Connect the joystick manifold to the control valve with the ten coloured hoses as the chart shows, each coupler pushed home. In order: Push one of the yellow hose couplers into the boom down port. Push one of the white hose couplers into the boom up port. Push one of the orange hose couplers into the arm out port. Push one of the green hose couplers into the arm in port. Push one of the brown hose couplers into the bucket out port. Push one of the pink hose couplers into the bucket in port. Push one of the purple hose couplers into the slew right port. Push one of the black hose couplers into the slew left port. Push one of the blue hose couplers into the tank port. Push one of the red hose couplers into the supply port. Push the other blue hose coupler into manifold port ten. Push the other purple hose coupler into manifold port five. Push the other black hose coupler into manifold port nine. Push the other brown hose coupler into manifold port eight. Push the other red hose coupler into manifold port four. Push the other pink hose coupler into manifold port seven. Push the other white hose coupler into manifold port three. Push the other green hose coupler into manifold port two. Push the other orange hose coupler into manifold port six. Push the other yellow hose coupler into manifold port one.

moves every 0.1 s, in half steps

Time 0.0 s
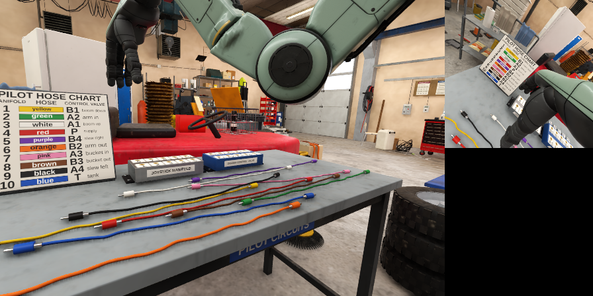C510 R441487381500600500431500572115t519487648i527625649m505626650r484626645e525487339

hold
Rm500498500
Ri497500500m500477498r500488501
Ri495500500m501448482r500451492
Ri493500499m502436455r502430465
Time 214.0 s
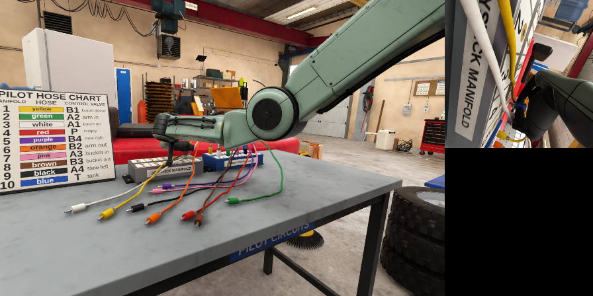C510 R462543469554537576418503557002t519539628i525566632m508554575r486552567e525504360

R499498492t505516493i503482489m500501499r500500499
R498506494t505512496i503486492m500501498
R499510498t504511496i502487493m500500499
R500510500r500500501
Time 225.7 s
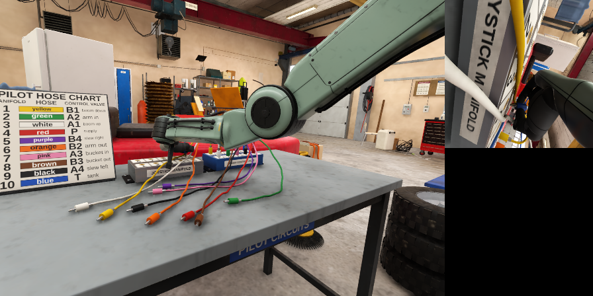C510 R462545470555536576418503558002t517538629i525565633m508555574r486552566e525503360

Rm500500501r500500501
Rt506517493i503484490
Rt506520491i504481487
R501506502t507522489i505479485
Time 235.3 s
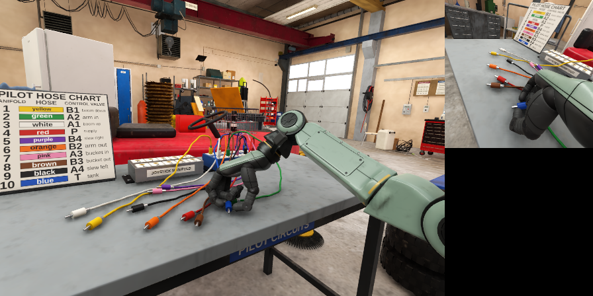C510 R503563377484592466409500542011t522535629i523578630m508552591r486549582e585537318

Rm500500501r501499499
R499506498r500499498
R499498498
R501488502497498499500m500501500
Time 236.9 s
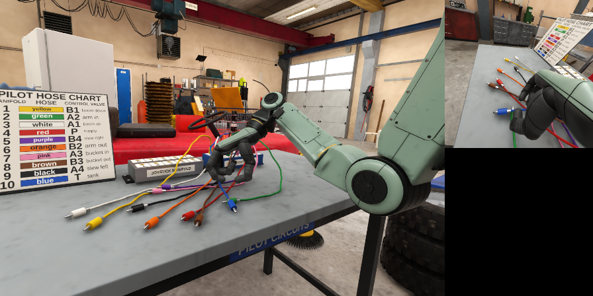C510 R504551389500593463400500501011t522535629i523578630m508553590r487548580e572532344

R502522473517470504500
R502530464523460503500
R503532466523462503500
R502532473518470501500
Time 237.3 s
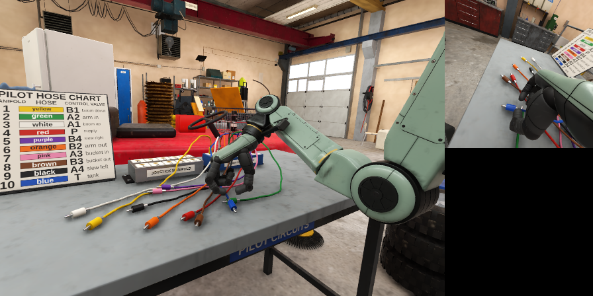C510 R505557383505597478403499475011t522535629i523578630m508553590r487548580e572533339

R500530485509482501500
R500526496503492501500
R500518500
R500512500
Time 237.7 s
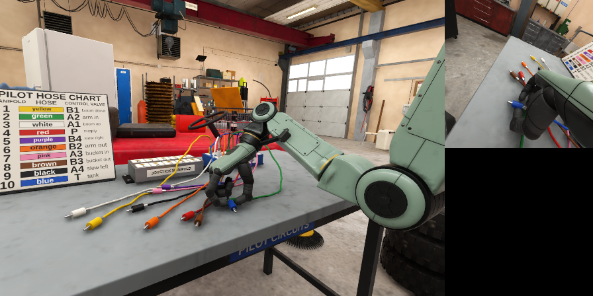C510 R505563381507598483406500466011t522535629i523578630m508553590r487548580e572534337

hold
hold
hold
Rt500503500i500497500
Rt500505500i500495500
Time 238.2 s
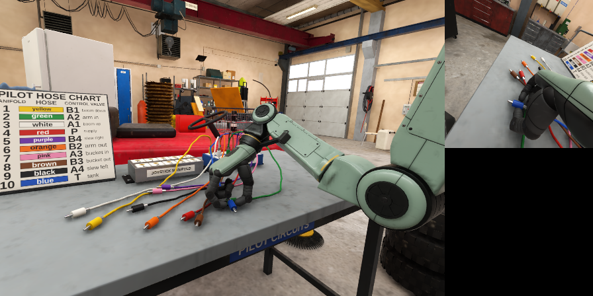C510 R505564381506598483406500466009t522537629i523576630m508552589r487548580e573534337

hold
Ri500495500
Ri500495500
Rt500496500i500499500
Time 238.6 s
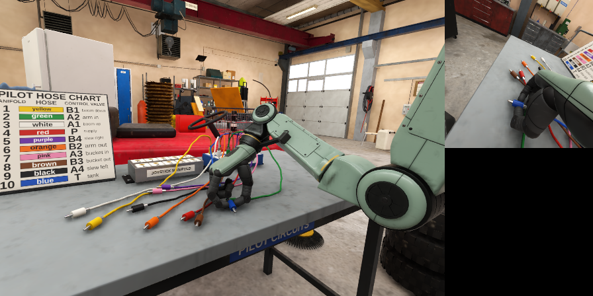C510 R505564381506598483406500466003t522539629i524571631m508552589r487548580e573534337

Rt501505496i501493496m500500498r500500498
Rt502514492i503487492m500500496r500500496
Rt503521489i504481488
Rt503518491i504483490m500500496r500500496
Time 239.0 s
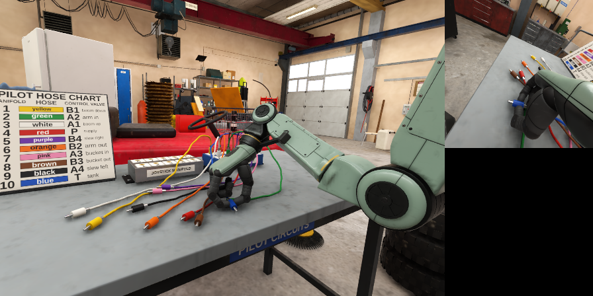C510 R505564381506598483406500466001t522541627i525569629m508552586r487548576e573534337

Rt503520491i504481490m500500496r500500497
Ri504481490m500500496r500500497
Ri504481489m500500496r500501497
Rt503520490m500500496r500501497
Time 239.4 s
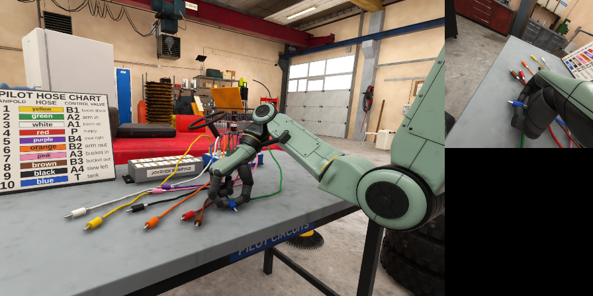C510 R505564381506598483406500466000t522541628i525569630m508553580r487549572e573534337

hold
Rm500500497r500501497
hold
Rm500501498r500501498
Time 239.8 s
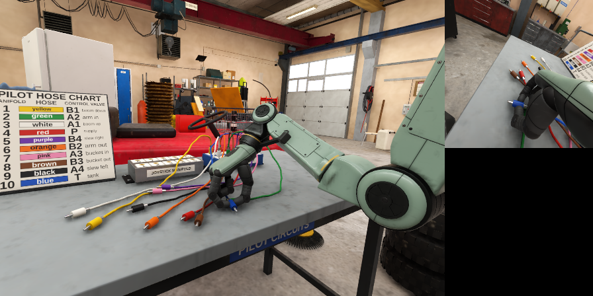C510 R505564381506598483406500466000t522541628i525569630m508553577r486550568e573534337

hold
Rm500501499r500501499
hold
R500496500
R500490500
R494478502504502500500
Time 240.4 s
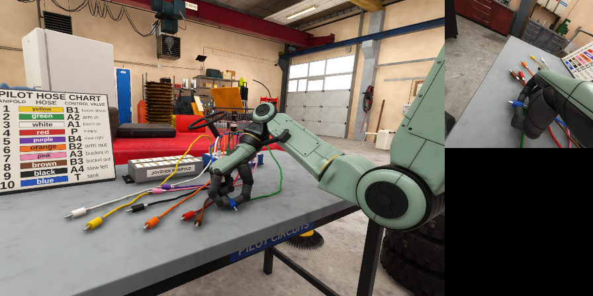C510 R505563381506598483406500466001t522541628i525569630m508554576r486551568e572534337

R484466504508506499500
R468458511518510497500
R445454519532518498500
R430458525540524498500
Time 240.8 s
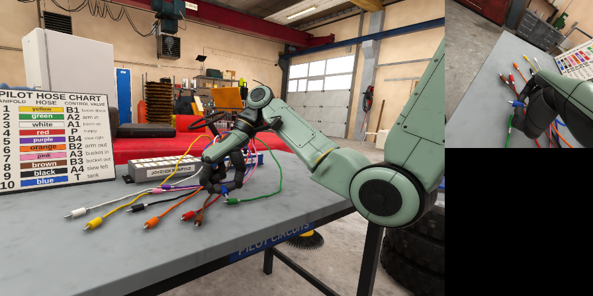C510 R498554384507600497403506475001t522541628i525569630m508554576r486551567e569533338

R421466529546526496500
R419472534548528495500
R425474543550528496500
R431474548550528496500
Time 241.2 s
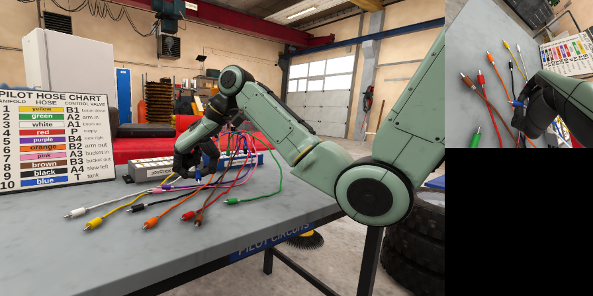C510 R481547394514594529401515500001t522541628i525569630m508554576r486551567e560532336

R437472557551528498500
R440474564553528497500
R444474567552528495500
R446474568550528496500
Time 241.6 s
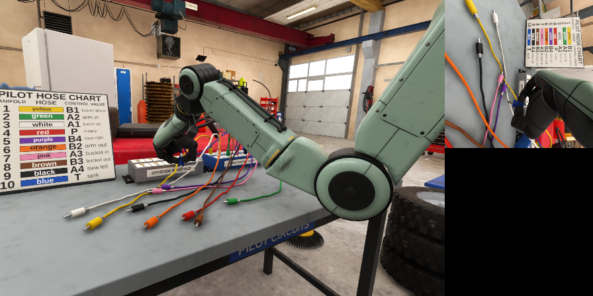C510 R468540409528577557405513528001t522541628i525569630m508554576r486551567e549528335

R448476567550526496500
R452478566546522496500
R458480565542520497500
R463480568540520496500
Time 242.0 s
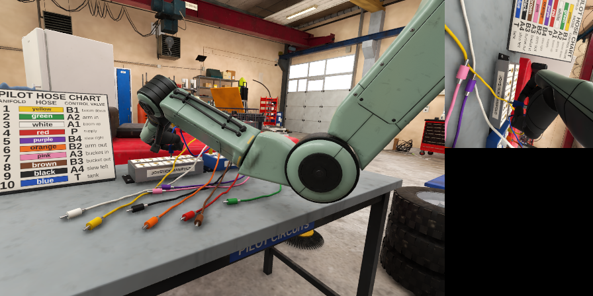C510 R458534425543554573413503549001t522541628i525569630m508554576r486551567e537522337

R474478583533516497500
R485474598527512497500
R505474609516506497500
R519476611506502500500
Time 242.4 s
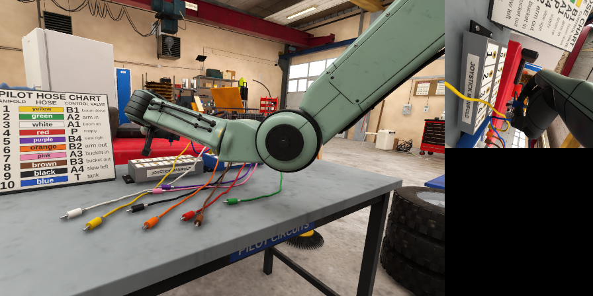C510 R455527445552537577418495558001t522541628i525569630m508554576r486551567e527513346

R527488606
R526504593
R523530571
R519548551
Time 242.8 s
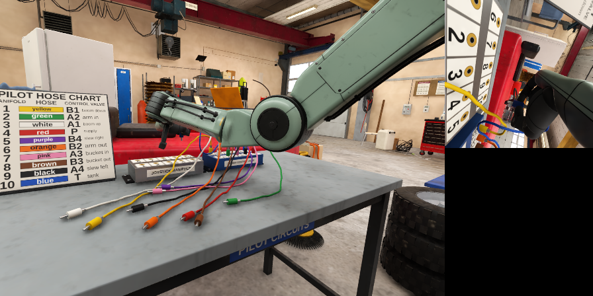C510 R460528465552537577419494558001t522541628i525569630m508554576r486551567e527507356

R515558531
R511554517
R508540508t503521489i504480488
R504522505
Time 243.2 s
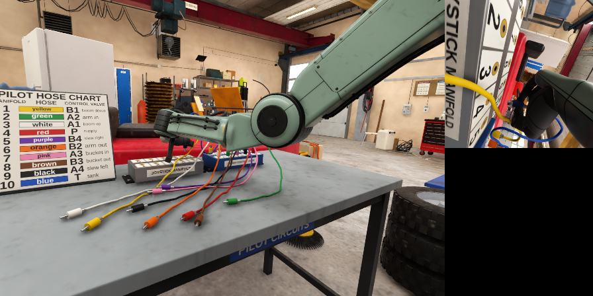C510 R462539469552537577419494558001t522541628i525569630m508554576r486551567e527507358

R503510503
hold
R500502500
hold
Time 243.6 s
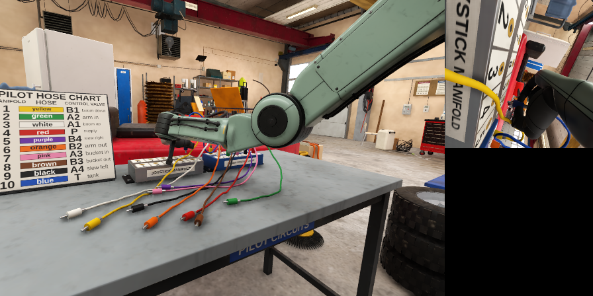C510 R463540470552537577418494558001t521541628i525569630m508554576r486551567e528506359

hold
hold
hold
hold
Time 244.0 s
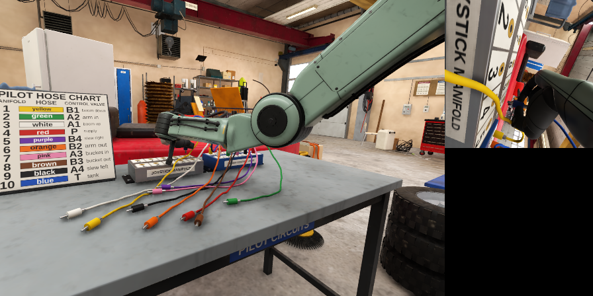C510 R462540470552537577418494558001t521541628i525569630m508554576r486551567e528506359

hold
hold
hold
hold
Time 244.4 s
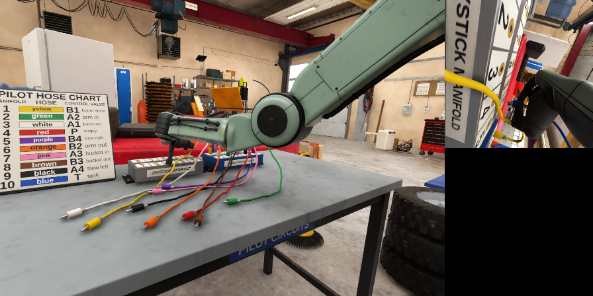C510 R462540470552537577418494558001t521541628i525569630m508554576r486551567e528506359

R500506500
R498512501
R498516501
R498516501
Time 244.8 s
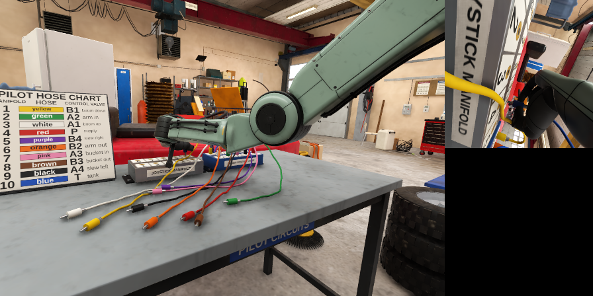C510 R462543470552537577418494558001t521541628i525569630m508554576r486551567e527506359

R500516500
R500512500
hold
hold
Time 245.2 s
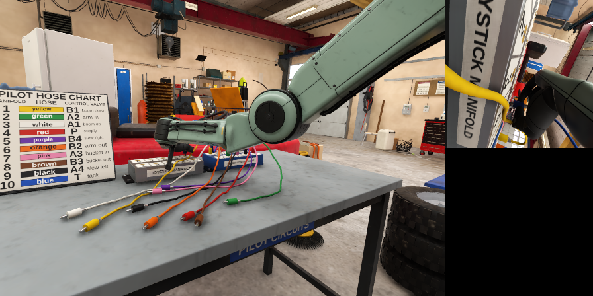C510 R462544470552537577418494557001t520541628i525569630m508554576r486551567e526505359

hold
R504512498502500504500
R507518497502500506500t505523488i504479487
R508522499505500507500
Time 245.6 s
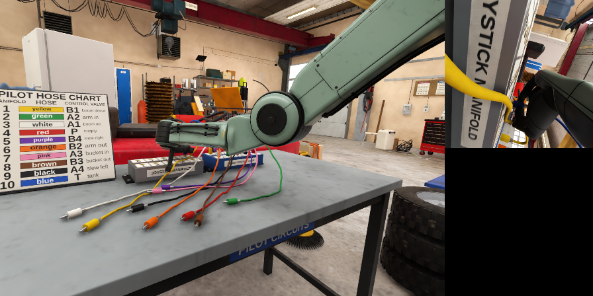C510 R462545469550538578419490557000t520542628i525569630m508554576r486551567e527506359

R507524501506500508500
R506524500503500507500
R506528500503500503500
R507530501503500503500
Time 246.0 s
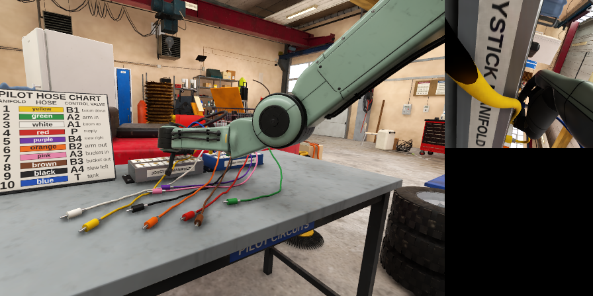C510 R462546470548537580419483557000t517542627i525569630m508554576r486551567e528507358

R509532501
R509534501500500500500
R509534501i504478486
hold
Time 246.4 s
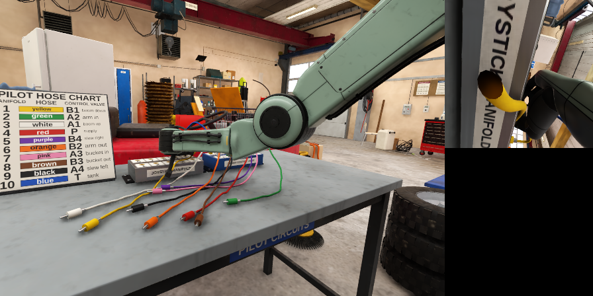C510 R462546469547537580420480556000t516543627i525569630m508554576r486551567e528507358

R507532501
hold
hold
hold
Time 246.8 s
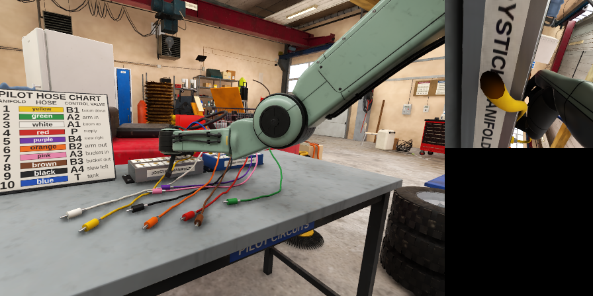C510 R462546469547537580420481556000t516543627i525569630m508554576r486551567e528507358

R511532500
R513532499
hold
R510532498
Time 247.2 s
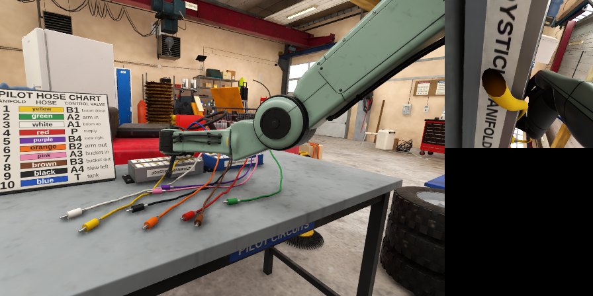C510 R462547469547537580420480556000t516543627i525569630m508554576r486551567e529508358

hold
R511532500
hold
hold
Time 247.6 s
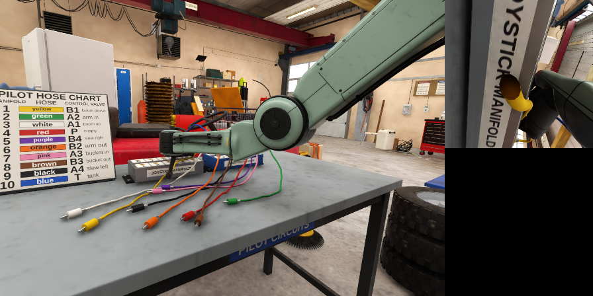C510 R463547469547537580420481556000t516543627i525569630m508554576r486551567e529508358

hold
hold
R509520501498500494500
R507516501494500492500
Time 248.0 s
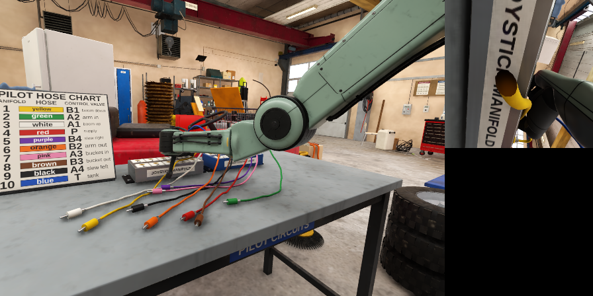C510 R463547469547537580419482556000t517543627i525569630m508554576r486551567e529508358

R505508502492500486500
R503500503491500484500
R503496501493500488500
R501494502494500492500
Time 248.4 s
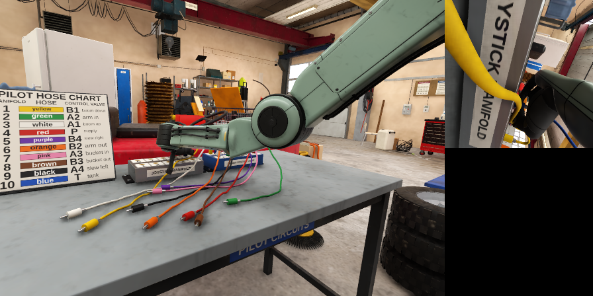C510 R463547469550538578418492557000t520542628i525569630m508554576r486551567e528507359

hold
hold
hold
hold
Rt505518491i503482490m500500502r500500502
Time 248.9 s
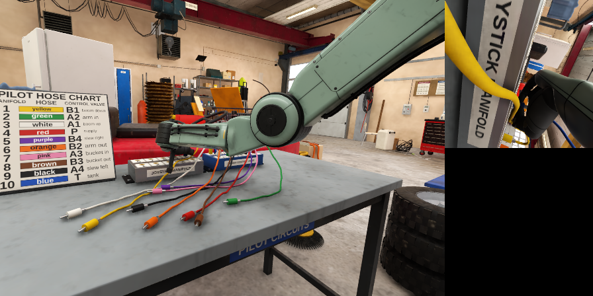C510 R463547469551538577418494557000t520542628i525569630m508554576r486551568e527506359

Rt503506497i500495496m500499507r500499506
Rt502495500i498506500m500497510r500497509
Rt502493500i499509500m500499510r500499507
Rt502493502i499509501m500498505r500499506
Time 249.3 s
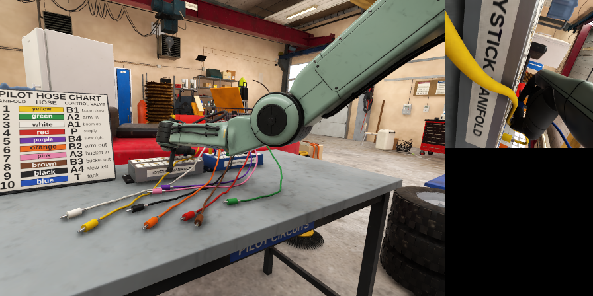C510 R463546470551538577418494557008t522537628i524576630m508552587r486549576e527506359

Rt501495501m500500503r500499504
Rt501497501i500501500m500501502
Ri500499500
hold
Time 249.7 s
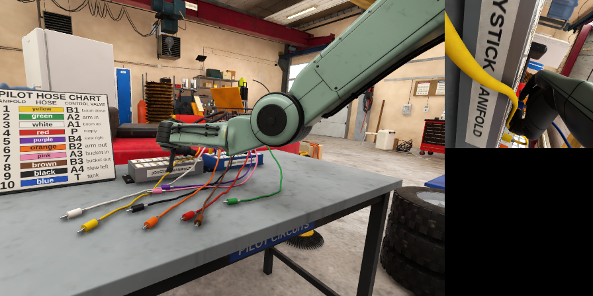C510 R463546470551538577418494557013t523533629i523578631m508552589r487548580e527506359

hold
Rt500501500
hold
hold
R498496496
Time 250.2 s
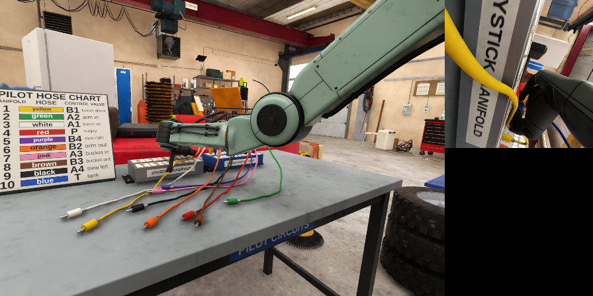C510 R463546469551538577418494557012t522534629i523578631m508552589r487548580e527506359

R493490490t500501499
R488480481
R485470474
R480452469
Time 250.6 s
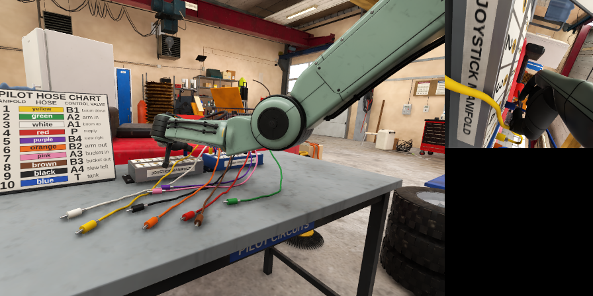C510 R460540465551538577418494557011t522535628i523578631m508552589r487548580e527507357

R480440467
R482436473
R485442480
R490456487
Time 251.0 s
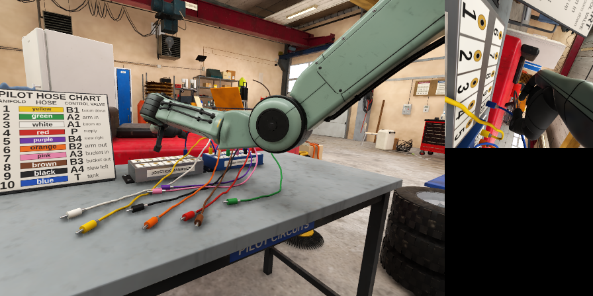C510 R456527459551538577418494557011t522535628i523578631m508552589r487548580e526508353

R495472493
R498486496
hold
hold
hold
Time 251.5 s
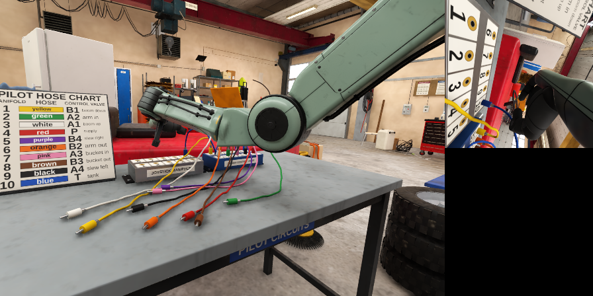C510 R456524459551538577418494557011t522535628i523578631m508552589r487548580e525508353

R508502488496504506500
R516502471488506514500
R527504452480508524500
R538506436473512533500
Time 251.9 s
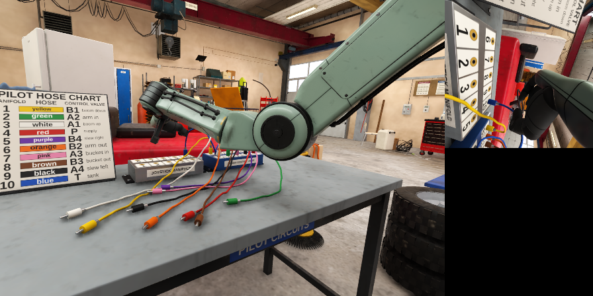C510 R459526452549550571421490561011t522535628i523578631m508552589r487548580e529512350

R545508427468514537500
R549508421465514541500
R552514417462516544500
R552522413457518548500
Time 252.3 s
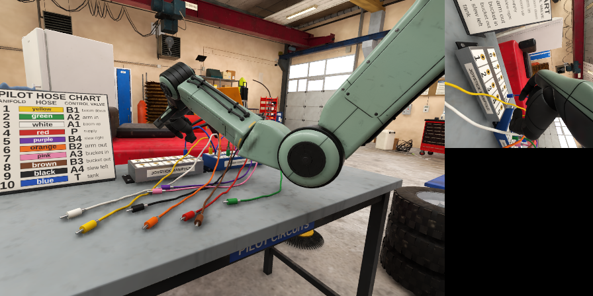C510 R469529434534579551432484571011t522535628i523578631m508552589r487548580e540521344

R550532407456520549500
R544544408456520549500
R531552424454518550500
R512554451454518550500
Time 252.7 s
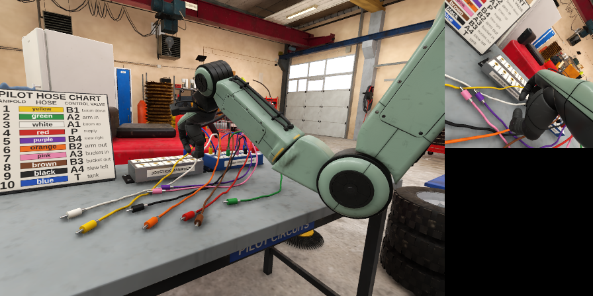C510 R477539413503598518448486584011t522535628i523578631m508552589r487548580e555530337

R492552486457518548500
R472546521460516545500
R465536536465514536500
R471524534479510526500
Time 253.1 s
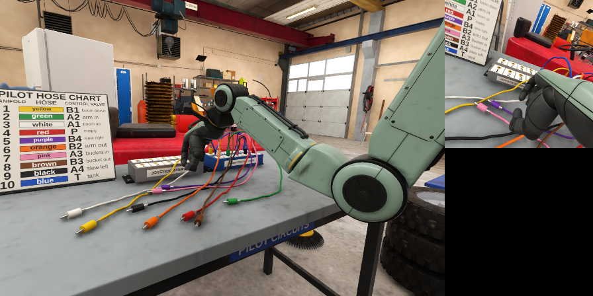C510 R470549413471595490461498592011t522535628i523578631m508552589r487548580e561531339

R482514525487506516500
R492504512
hold
hold
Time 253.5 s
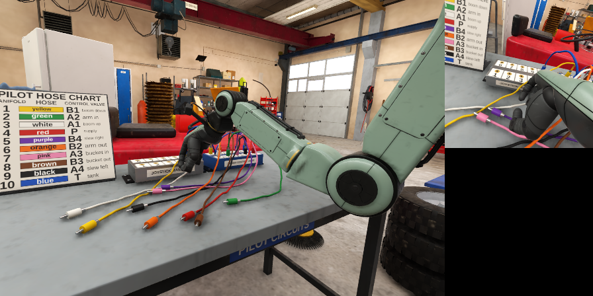C510 R468550416464592485464501593011t522535628i523578631m508552589r487548580e560531341

R500500500501500502500
R499506498t500502500i500497500
R498516494500502500500t500504500i501495500
R495530489
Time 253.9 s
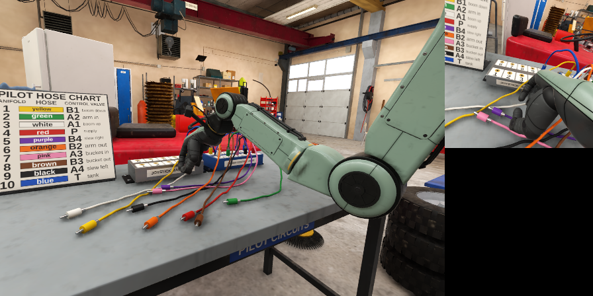C510 R467552415464592486464500593008t523536628i524575631m508552589r487548580e561531340

R493542483500502500500t500503500
R494546485i500498500
R497540493503502501500
R499528498t500499500i500498499
